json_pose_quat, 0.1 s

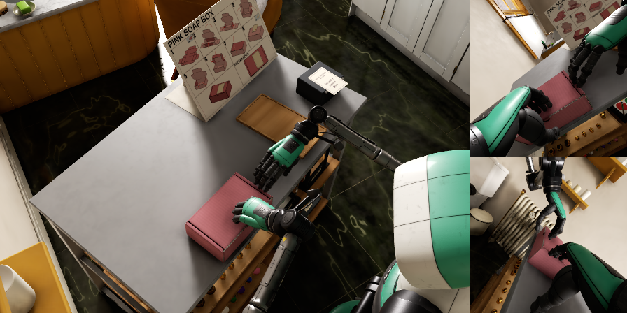R 525 -171 798, 13 39 -91, 5 92 40, 96, tips 15 -12 123, 21 102 125, 4 106 125, -13 107 122, -28 105 102. L 492 -20 820, 18 -7 -98, -98 4 -18, 42, tips 15 -18 124, 21 -75 125, 4 -75 125, -12 -77 122, -27 -78 109. Base. Camera 173 475 1904, 36 -47 -81, -80 -60 -1
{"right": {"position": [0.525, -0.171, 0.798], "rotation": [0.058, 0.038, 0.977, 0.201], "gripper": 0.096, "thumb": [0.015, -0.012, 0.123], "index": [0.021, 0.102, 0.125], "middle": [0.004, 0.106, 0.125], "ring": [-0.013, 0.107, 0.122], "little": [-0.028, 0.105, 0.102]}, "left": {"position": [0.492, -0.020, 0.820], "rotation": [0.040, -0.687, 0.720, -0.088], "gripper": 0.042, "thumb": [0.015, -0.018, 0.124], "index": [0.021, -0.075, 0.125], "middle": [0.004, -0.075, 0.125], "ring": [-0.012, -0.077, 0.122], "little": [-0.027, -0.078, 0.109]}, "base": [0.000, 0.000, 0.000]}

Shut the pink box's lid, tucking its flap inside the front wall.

{"right": {"position": [0.525, -0.171, 0.784], "rotation": [0.051, 0.038, 0.983, 0.175], "gripper": 0.086, "index": [0.022, 0.092, 0.128], "middle": [0.005, 0.091, 0.127], "ring": [-0.012, 0.107, 0.121], "little": [-0.028, 0.104, 0.102]}, "left": {"position": [0.493, -0.020, 0.815], "rotation": [0.038, -0.687, 0.720, -0.086], "gripper": 0.043, "thumb": [0.015, -0.018, 0.125], "index": [0.021, -0.076, 0.125], "middle": [0.004, -0.077, 0.125], "ring": [-0.012, -0.076, 0.122], "little": [-0.028, -0.078, 0.109]}}
